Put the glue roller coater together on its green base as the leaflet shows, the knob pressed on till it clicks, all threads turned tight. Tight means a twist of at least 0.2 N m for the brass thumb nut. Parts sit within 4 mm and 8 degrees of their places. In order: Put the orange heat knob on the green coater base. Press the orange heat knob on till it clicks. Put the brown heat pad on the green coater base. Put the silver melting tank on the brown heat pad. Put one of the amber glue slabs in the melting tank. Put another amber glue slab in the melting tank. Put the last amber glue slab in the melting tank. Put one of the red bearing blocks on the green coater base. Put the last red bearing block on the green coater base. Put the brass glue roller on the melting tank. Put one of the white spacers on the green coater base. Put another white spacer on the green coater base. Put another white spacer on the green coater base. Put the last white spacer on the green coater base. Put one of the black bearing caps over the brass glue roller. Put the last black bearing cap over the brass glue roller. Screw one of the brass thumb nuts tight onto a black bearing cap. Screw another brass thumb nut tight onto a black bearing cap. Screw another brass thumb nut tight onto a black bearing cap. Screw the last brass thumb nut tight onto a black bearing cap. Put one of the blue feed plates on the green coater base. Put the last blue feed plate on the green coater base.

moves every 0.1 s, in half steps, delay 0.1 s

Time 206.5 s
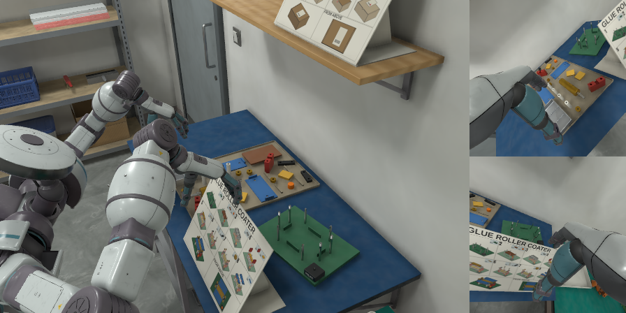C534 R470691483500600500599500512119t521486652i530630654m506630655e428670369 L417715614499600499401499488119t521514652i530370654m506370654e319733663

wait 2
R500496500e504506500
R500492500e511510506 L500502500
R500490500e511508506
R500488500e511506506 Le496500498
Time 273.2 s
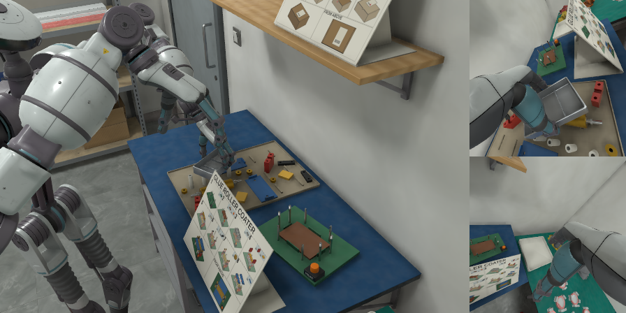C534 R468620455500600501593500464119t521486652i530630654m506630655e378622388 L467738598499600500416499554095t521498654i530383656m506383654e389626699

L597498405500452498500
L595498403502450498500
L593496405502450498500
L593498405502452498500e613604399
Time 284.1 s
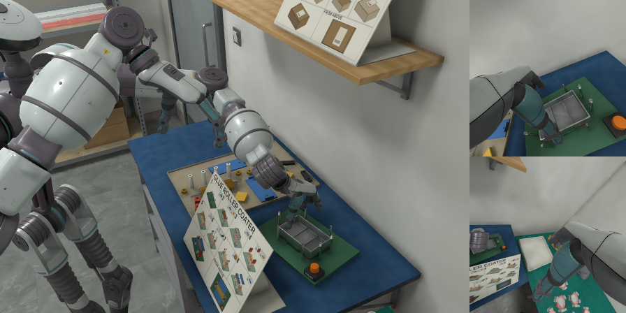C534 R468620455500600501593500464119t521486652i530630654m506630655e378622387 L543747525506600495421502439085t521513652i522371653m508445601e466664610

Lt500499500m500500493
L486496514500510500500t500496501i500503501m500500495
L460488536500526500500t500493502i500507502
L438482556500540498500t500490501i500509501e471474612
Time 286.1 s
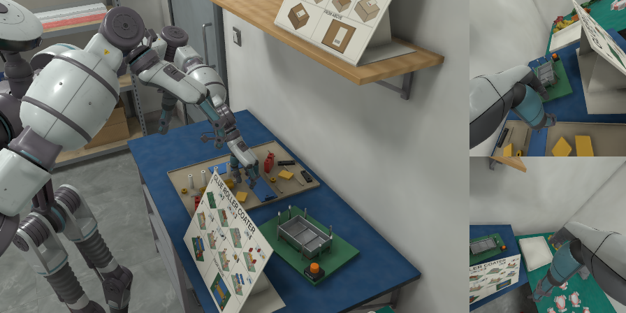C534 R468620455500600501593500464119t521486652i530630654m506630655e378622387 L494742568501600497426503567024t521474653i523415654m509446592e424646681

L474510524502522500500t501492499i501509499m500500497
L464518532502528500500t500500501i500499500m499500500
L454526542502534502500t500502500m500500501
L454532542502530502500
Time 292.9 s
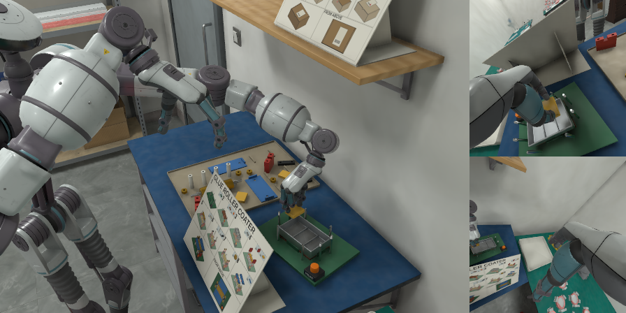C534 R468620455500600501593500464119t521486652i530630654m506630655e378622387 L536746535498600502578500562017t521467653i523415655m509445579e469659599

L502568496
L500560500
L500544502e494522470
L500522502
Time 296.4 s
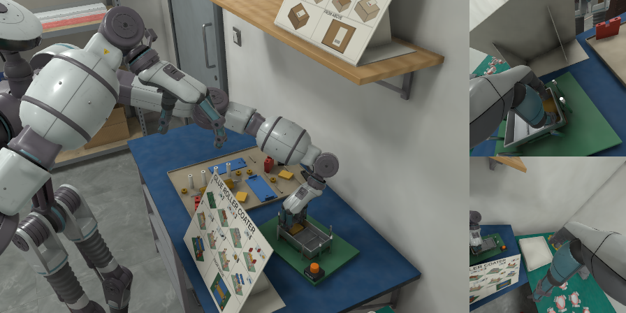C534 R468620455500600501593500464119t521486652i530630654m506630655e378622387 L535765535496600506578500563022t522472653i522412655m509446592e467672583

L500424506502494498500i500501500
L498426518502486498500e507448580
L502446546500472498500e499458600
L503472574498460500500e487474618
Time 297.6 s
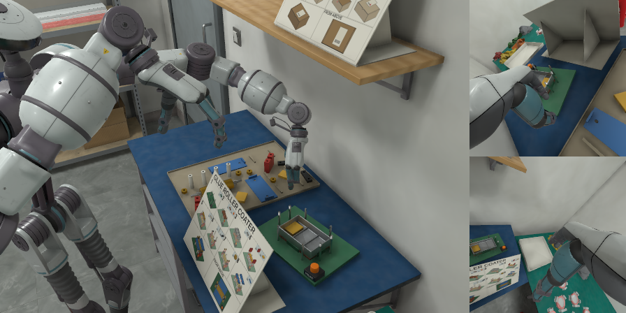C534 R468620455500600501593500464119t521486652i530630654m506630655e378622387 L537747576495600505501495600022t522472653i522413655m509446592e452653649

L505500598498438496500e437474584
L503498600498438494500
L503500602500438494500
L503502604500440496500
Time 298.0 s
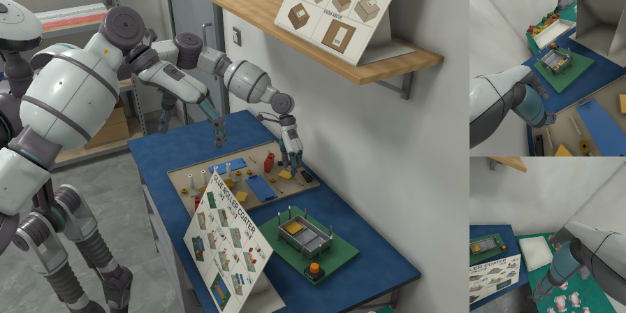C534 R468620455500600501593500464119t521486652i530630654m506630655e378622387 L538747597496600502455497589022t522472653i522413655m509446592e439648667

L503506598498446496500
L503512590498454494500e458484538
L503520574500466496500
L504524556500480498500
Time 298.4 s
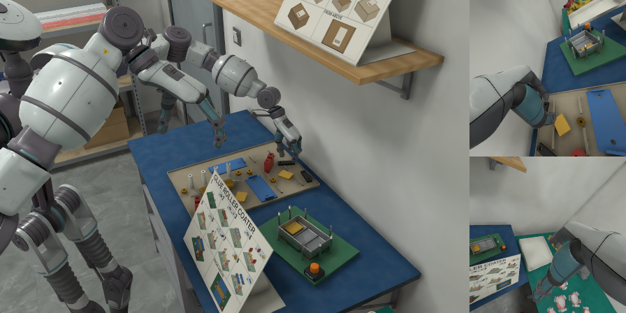C534 R468620455500600501593500464119t521486652i530630654m506630655e378622387 L538748619499600500423499564022t522472653i522413655m509446592e427645678

L502530534502492500500
L502524514502498500500
L500514504
L500506502
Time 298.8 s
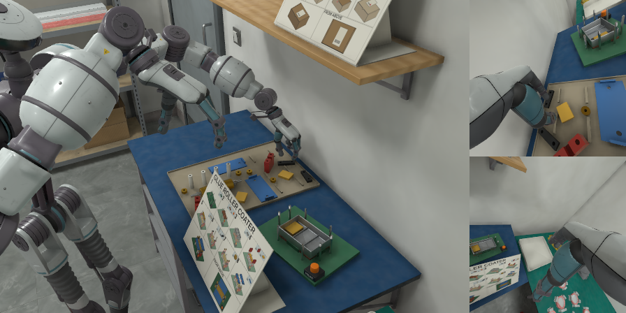C534 R468620455500600501593500464119t521486652i530630654m506630655e378622387 L539754627500600500418500557022t522472653i522413655m509446592e426645679

hold
hold
hold
hold
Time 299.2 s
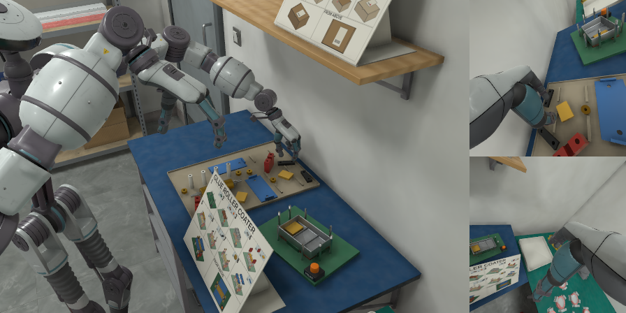C534 R468620455500600501593500464119t521486652i530630654m506630655e378622388 L539754627500600501418500557022t522472653i522413655m509446592e426646679

L496522494t500501500i500499500
L490544486
L486562482498500500500
L488566482
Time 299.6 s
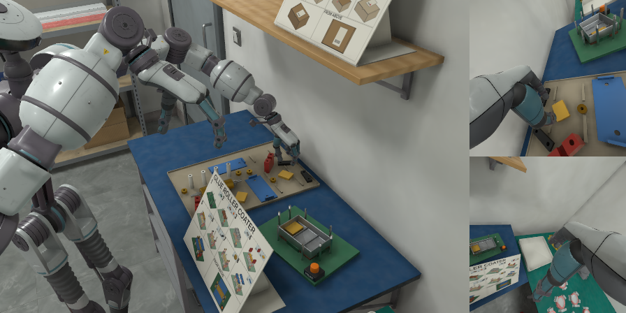C534 R468620455500600501593500464119t521486652i530630654m506630655e378622388 L537761625500600501418499557023t522472653i522412655m509446593e427647678

L492560488
L498542494
L500520498
hold
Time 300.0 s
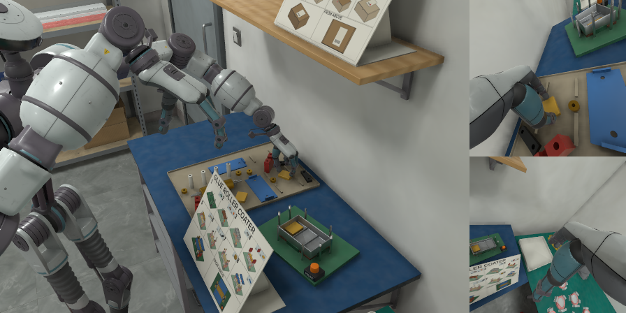C534 R468620455500600501593500464119t521486652i530630654m506630655e378622388 L536772623500600500418500557023t522473653i522412655m509446593e430652675

L498502500
hold
hold
hold
Lt500496500i501504500
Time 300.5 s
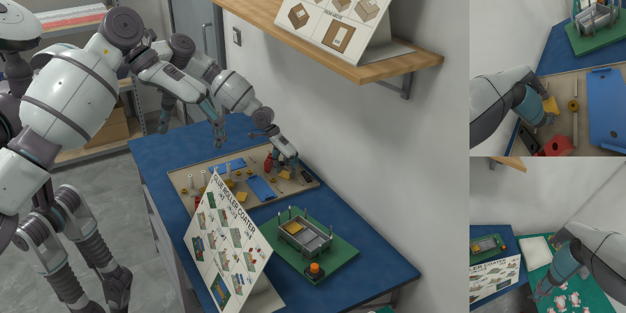C534 R468620455500600501593500464119t521486652i530630654m506630655e378622388 L536772623500600500418500557023t522473653i522412655m509446593e430652675

L500504500t500493500i501507500
Lt500490500i501510500
Lt500499500i500502500
Lt501494498i501507498m500500499
Lt501488497i502513496m500501496
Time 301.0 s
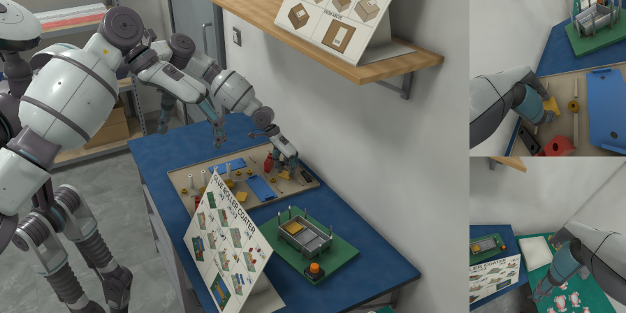C534 R468620455500600501593500464119t521486652i530630654m506630655e378622387 L536772623500600500418500557017t521468654i523416656m509446593e430652675

Lt501484496i502517495
Lm500500496
Lm500500496
Lm500500496
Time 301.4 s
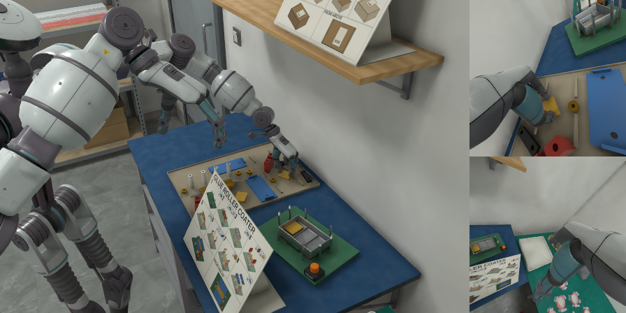C534 R468620455500600501593500464119t521486652i530630654m506630655e378622387 L536772623500600500418500557017t521468653i523416655m509447588e430652675

Lm500500496
hold
L498504502m500500496
L498500502
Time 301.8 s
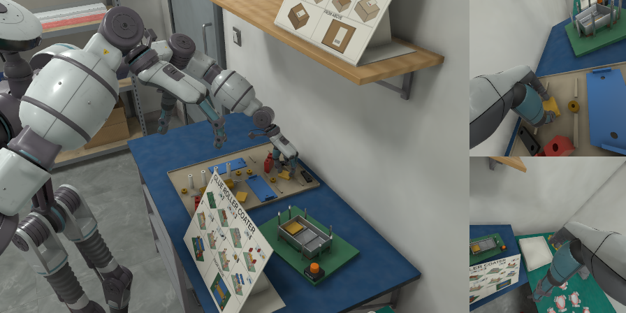C534 R468620455500600501593500464119t521486652i530630654m506630655e378622387 L536772623500600500418500557017t521468653i523416655m509446583e430652675

L498492502e500488502
L500470502m500499498
L502444500
L500424500
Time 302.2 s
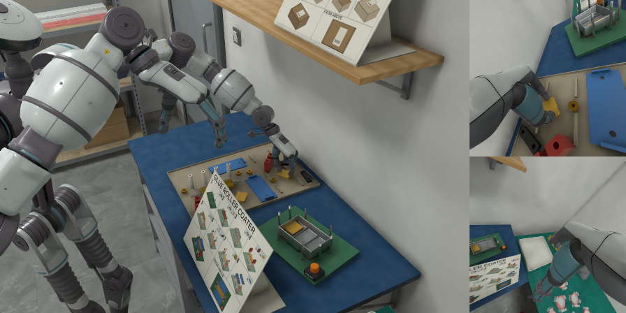C534 R468620455500600501593500464119t521486652i530630654m506630655e378622387 L536769623500600500418500557017t521469653i523416655m509446580e430650676

L498414498m500499499
L500408490500498500500
L504410478500496500500e484470514
L506428452500488502500
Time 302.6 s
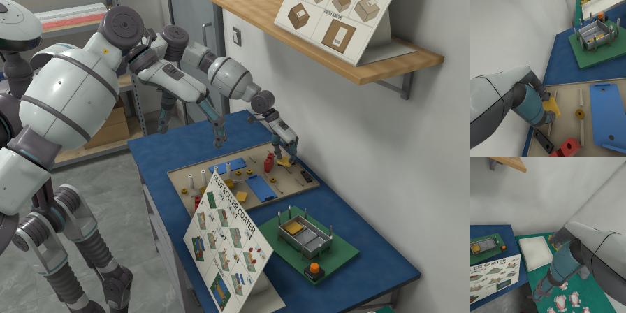C534 R468620455500600501593500464119t521486652i530630654m506630655e378622387 L536751622501600500417501556018t521469653i523416655m509445579e424645681

L511450426500480502500
L513478406502474500500e532504474
L517492398502470500500e540522466
L517500392500466500500
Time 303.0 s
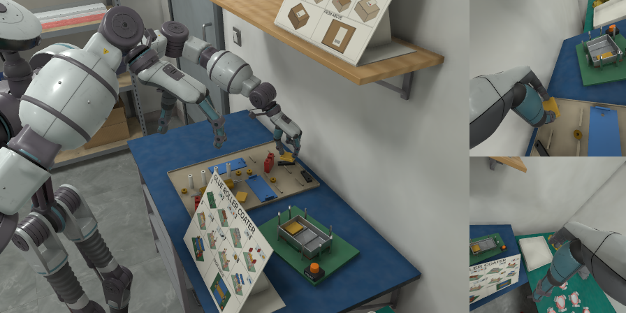C534 R468620455500600501593500464119t521486652i530630654m506630655e378622388 L538739608500600500410500544018t521469653i523416655m509445578e427641678

L517502384500460500500
L519498376500456498500
L517500372500454500500
L517504370500452500500e581518397
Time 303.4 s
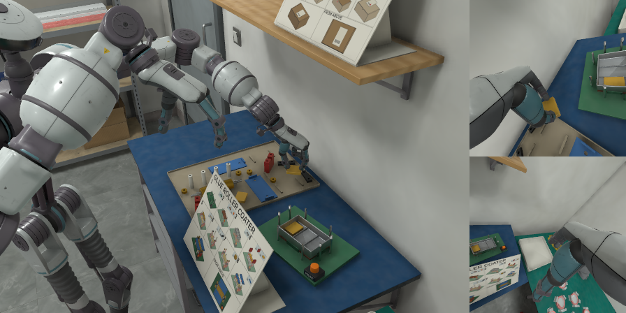C534 R468619455500600501593500464119t521486652i530630654m506630655e378622388 L542739583500600500401500517018t521469653i523416655m509445578e440646666

L519504368502452500500e581516381
L519502368502452500500e577518369
L519502370502452500500e569518358
L517504372502454500500e561520352
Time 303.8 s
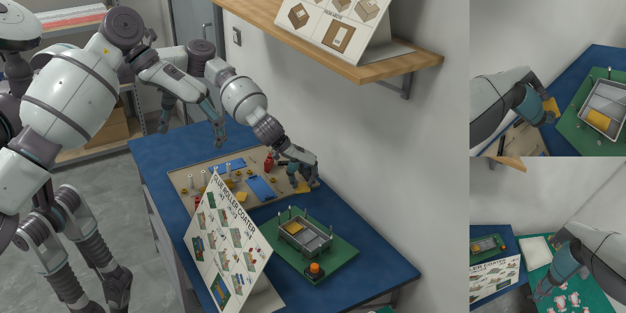C534 R468619455500600501593500464119t521486652i530630654m506630655e378622388 L547739556500600500402500481018t521469653i523416655m509445578e457650642

L517504374502458500500e551520350
L515504382502462500500e537520354
L513504396502468500500e525516368
L511506414502476500500
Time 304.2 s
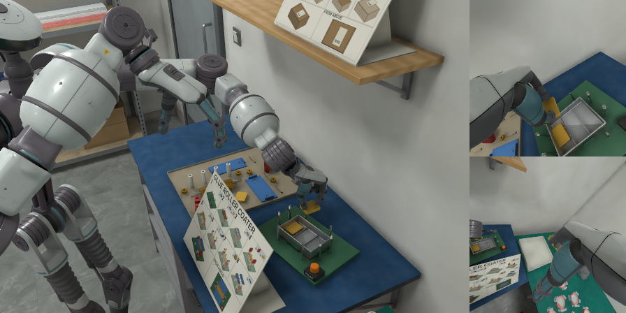C534 R468620455500600501593500464119t521486652i530630654m506630655e378622388 L551740529500600500413500451018t521469653i523416655m509445578e468654611

L506518436502482500500
L506522456500488498500
L504524478
L500524492
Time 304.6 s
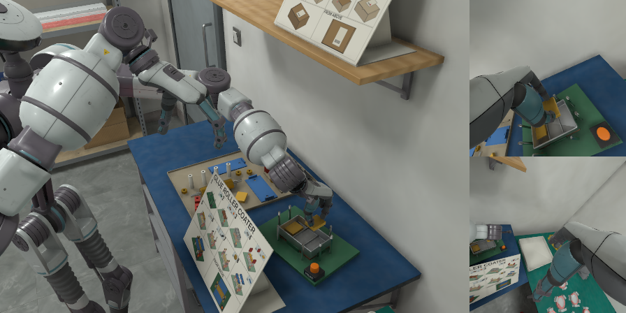C534 R468620455500600501593500464119t521486652i530630654m506630655e378622388 L553742514500600501421501439018t521469653i523416655m509445578e470658591

L500514500500500500500
hold
hold
hold
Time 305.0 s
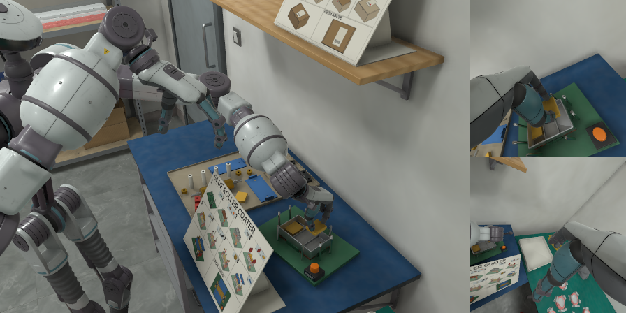C534 R468620455500600501593500464119t521486652i530630654m506630655e378622388 L553745513501600501421501438018t521469653i523416655m509445578e470660589

hold
hold
L498518502494500496500
L494540502490498494500e496518516
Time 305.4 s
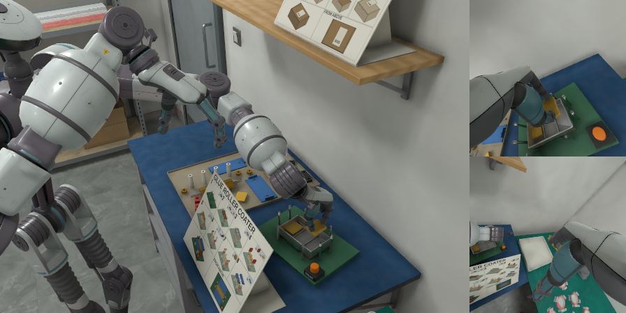C534 R468620455500600501593500464119t521486652i530630654m506630655e378622387 L553745513501600501421501438018t521469653i523416655m509445578e470660589

L494560502492498496500e494526506
L500562500e494530492
L500556500e494528488
L500544500
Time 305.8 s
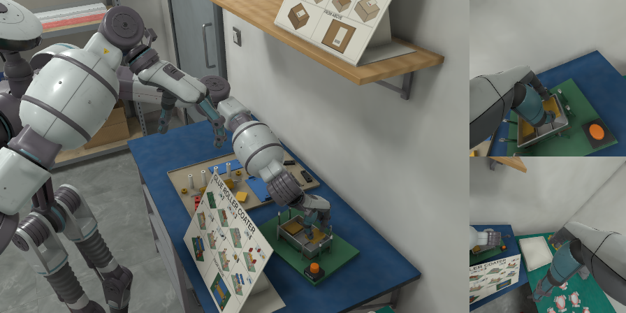C534 R468620455500600501593500464119t521486652i530630654m506630655e378622388 L552756513504600496422500438018t521469653i523416655m509445578e468665590

L500522500
hold
hold
hold
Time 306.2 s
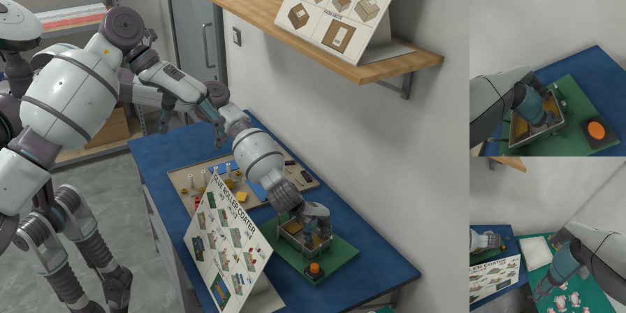C534 R468620455500600501593500464119t521486652i530630654m506630655e378622387 L553762513504600496422500438018t521469653i523416655m509445578e468668589

hold
hold
hold
L500500498
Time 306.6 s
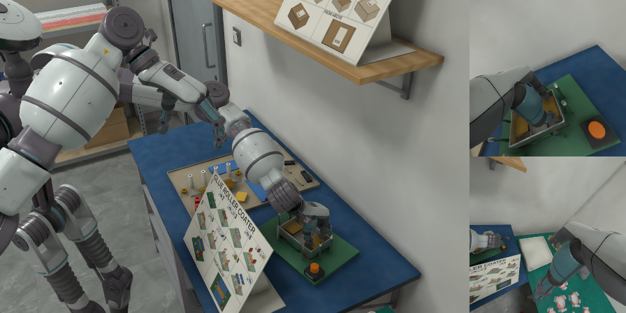C534 R468620455500600501593500464119t521486652i530630654m506630655e378622387 L552762513504600496422500438018t521469653i523416655m509445578e468668589

hold
hold
hold
hold
L502504500
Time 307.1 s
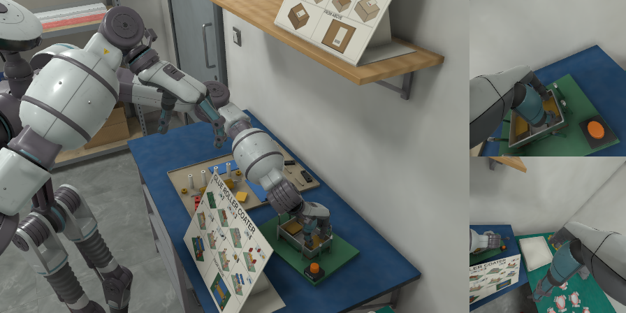C534 R468620455500600501593500464119t521486652i530630654m506630655e378622387 L552762513504600496422500438018t521469653i523416655m509445578e468668588

L500508500
L500510500
L500508502
L500508502
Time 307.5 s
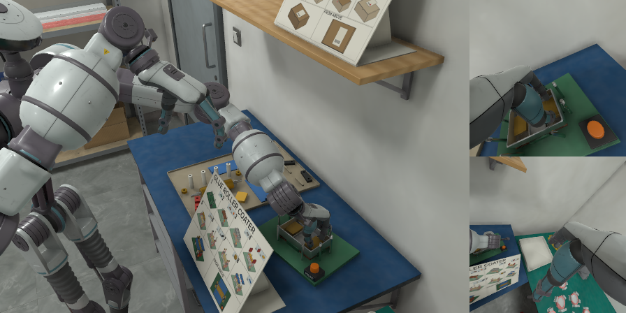C534 R468620455500600501593500464119t521486652i530630654m506630655e378622387 L553764513504600496422500438018t521469653i523416655m509445578e467669588

L500510500
L500510500
L500508500
hold
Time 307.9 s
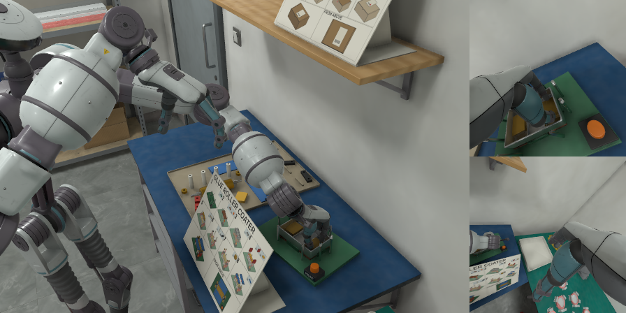C534 R468620455500600501593500464119t521486652i530630654m506630655e378622387 L553766513504600496422501438018t521469653i523416655m509445578e467671587

L500500500
hold
hold
hold
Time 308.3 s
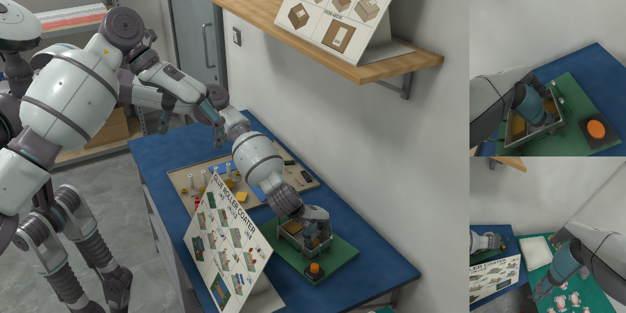C534 R468620455500600501593500464119t521486652i530630654m506630655e378622387 L553766513504600496422501438018t521469653i523416655m509445578e467671587

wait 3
Lt501489497i501511497m500500504
Lt500497499i500502499m500502509
Lt500502500i499497500m500501509
Lt500502500i499496500m500500508
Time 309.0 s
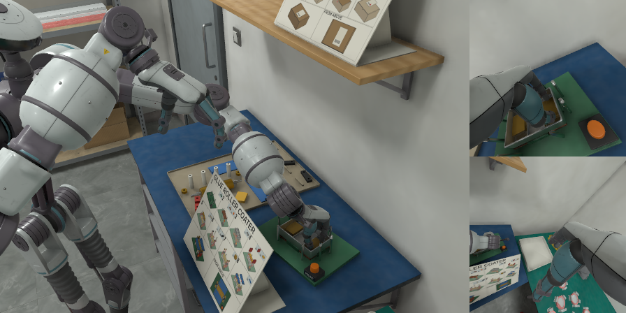C534 R468620455500600501593500464119t521486652i530630654m506630655e378622387 L553766513504600496422501438018t521469653i523416654m509446583e467671587

Lt500503500m499499505
hold
Lt500501500m500500503
L500494500i500501500m500500502
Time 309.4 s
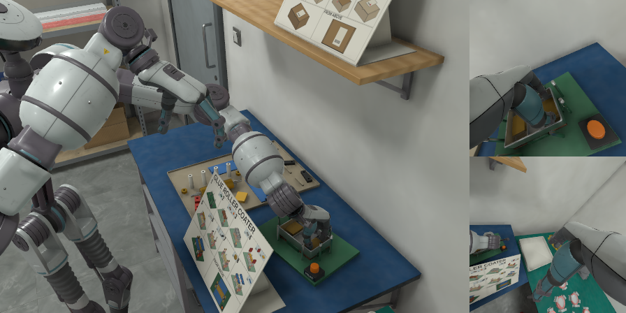C534 R468620455500600501593500464119t521486652i530630654m506630655e378622387 L553766513504600496422500438022t521471653i522412655m508445591e467671587

L500472500
L500448500500502498500
L498428504500506498500
L490426512500514500500e508456550
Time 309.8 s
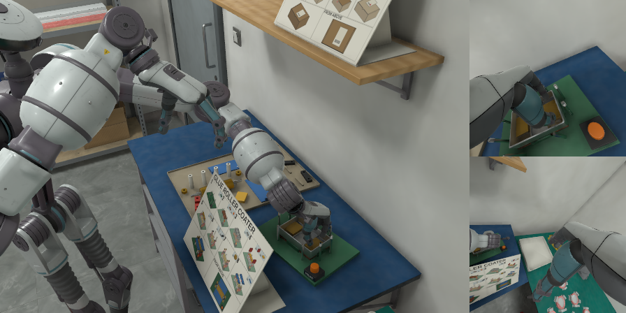C534 R468620455500600501593500464119t521486652i530630654m506630655e378622387 L553760513505600496421501438022t521472653i522412655m508446593e468668590

L478444530500528500500e501456582
L464470548500542500500e491466610
L452490562500552500500e481476630
L447496568500558500500e471478634
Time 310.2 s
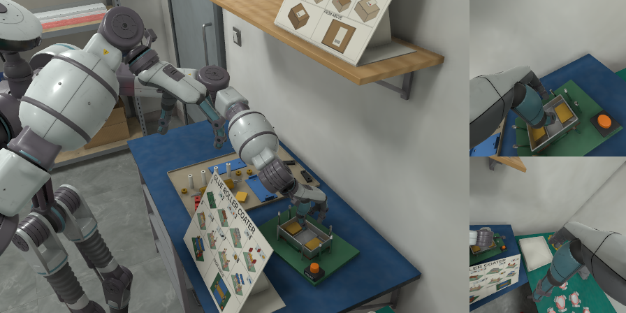C534 R468620455500600501593500464119t521486652i530630654m506630655e378622387 L548748519505600496411502455022t521472653i522412655m508446593e468659606

L450500566500560500500e463478628
L452498562498560500500e457476620
L452502560500560500500e455478610
L454504558500562500500e453480600
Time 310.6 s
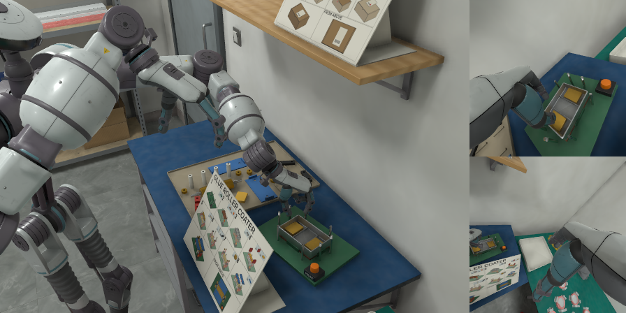C534 R468619455500600501593500464119t521486652i530630654m506630655e378622388 L537747532504600495400503497022t521472653i522412655m508446593e461654633

L456502556500562500500e453476590
L458498558500560500500e455472578
L458500556500558500500e460470566
L460502552500556500500e466466554
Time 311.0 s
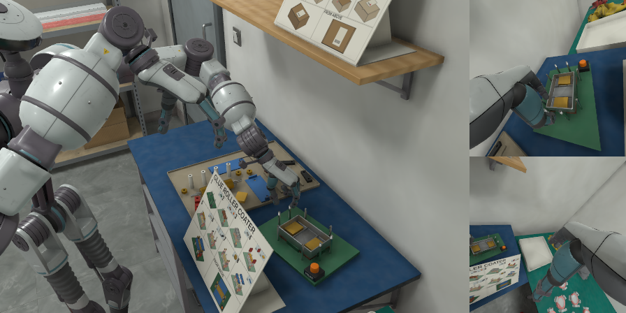C534 R468620455500600501593500464119t521486652i530630654m506630655e378622387 L527747544502600495409504541022t521472653i522412655m508446593e451649652

L466502546500550502500
L472502540500542502500
L474500536500538500500e486466520
L474502536500538500500e486478518
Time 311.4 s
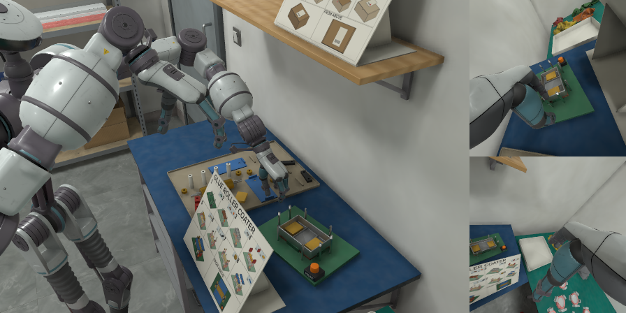C534 R468620455500600501593500464119t521486652i530630654m506630655e378622387 L519747554501600496430504571022t521472653i522413655m508446593e445643661

L476500536500538500500e478506526
L474502538502538500500e470530532
L470504542502542500500e466542534
L466500548502546500500e466536532
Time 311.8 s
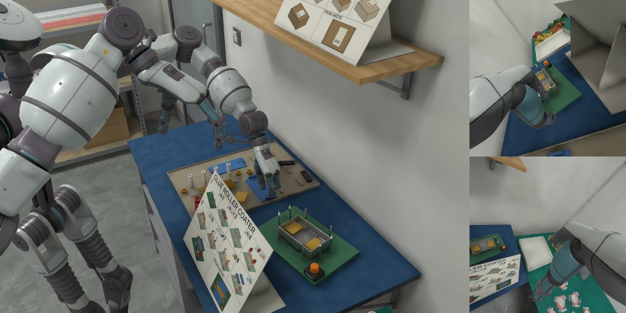C534 R468620455500600501593500464119t521486652i530630654m506630655e378622387 L513747562500600497453503588022t521472653i522413655m508446593e440643667

L458502556502552500500
L454502560502556500500
L452506564504558500500
L452510564504556500500
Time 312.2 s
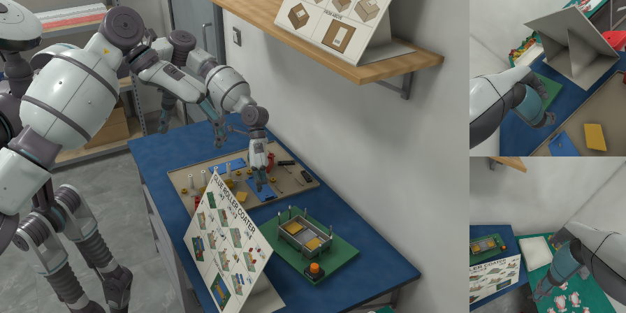C534 R468620455500600501593500464119t521486652i530630654m506630655e378622387 L504747573501600498489502599022t521472653i522413655m508446593e432648674

L454518560504546502500
L462524550502532502500
L474528536502518502500
L486528520502508502500
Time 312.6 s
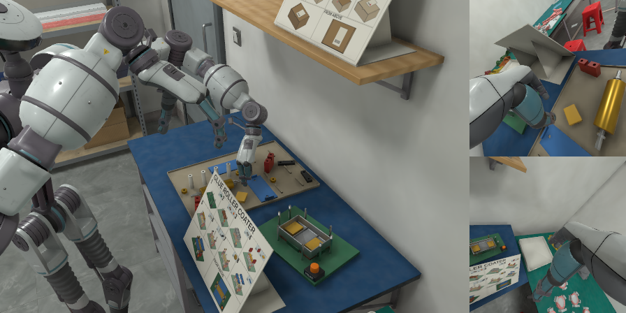C534 R468620455500600501593500464119t521486652i530630654m506630655e378622387 L494751586501600499523501597022t521472653i522413655m508446593e428649677

L494522508
L500512502
hold
hold
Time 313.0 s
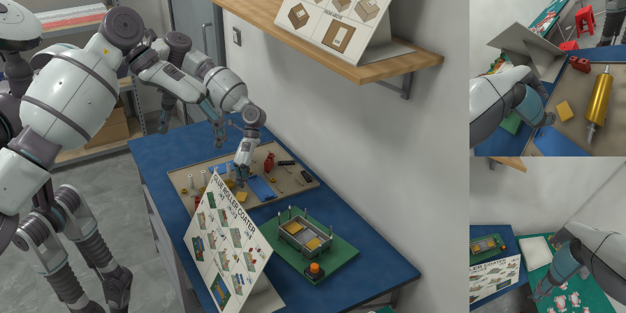C534 R468620455500600501593500464119t521486652i530630654m506630655e378622387 L492755588500600500527500596022t521472653i522413655m508446593e428651677

hold
hold
L490520502i500499500e502498498
L482542504
L478560504
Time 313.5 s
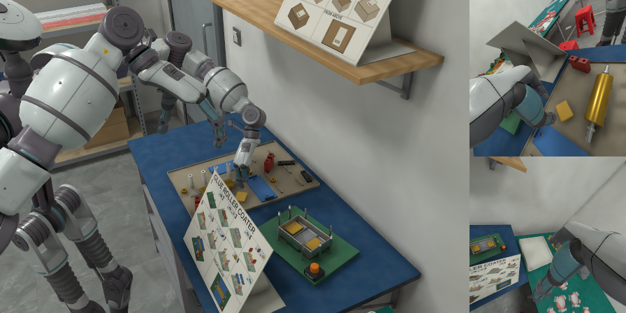C534 R468620455500600501593500464119t521486652i530630654m506630655e378622388 L491757589500600500527500596023t521472653i522412655m508446593e428651677

L478566506
L486556504
L496538502
L498520500
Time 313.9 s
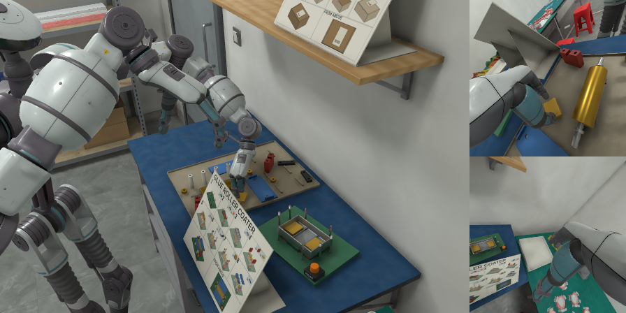C534 R468620455500600501593500464119t521486652i530630654m506630655e378622388 L487769589500600500527500596023t521472653i522412655m508446593e429654676

hold
hold
hold
L500502500
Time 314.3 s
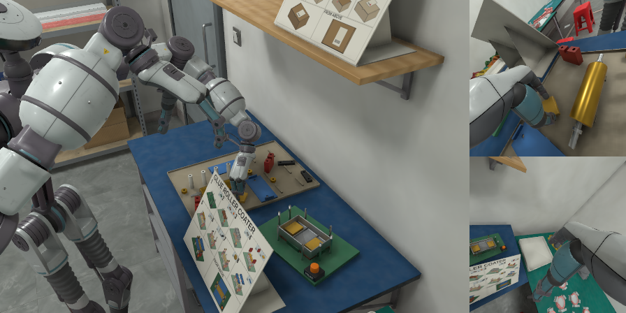C534 R468620455500600501593500464119t521486652i530630654m506630655e378622388 L487772589500600500527500596023t521472653i522412655m508446593e429655675

L500506500
L500510500
L500500500
Lt500501500
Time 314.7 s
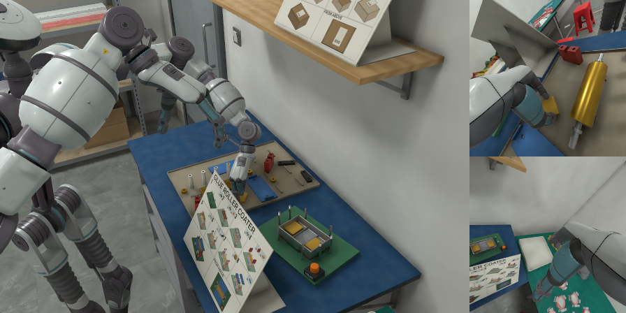C534 R468620455500600501593500464119t521486652i530630654m506630655e378622388 L487772589500600500527500596023t521472653i522412654m508446593e429656675

Lt501500500
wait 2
Li499500500
hold
Lt500496500i500504500
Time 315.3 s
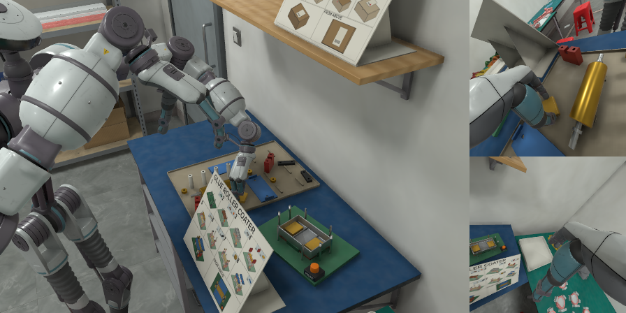C534 R468620455500600501593500464119t521486652i530630654m506630655e378622388 L487772589500600500527500596023t521472653i522412655m508446593e429656675

L500504500t500492500i501507500
Lt500489500i501510500
Lt500499500i500502500
L500506502t501493498i501508498m500500498
Lt501487496i502514496m500501496
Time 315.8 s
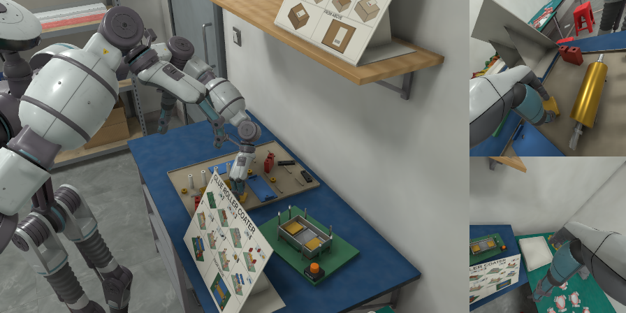C534 R468620455500600501593500464119t521486652i530630654m506630655e378622388 L487772589500600500527500596017t521468654i522415655m508446593e429656675

Lt501484496i502516496
Lm500500496
Lm500500496
Lm500500496
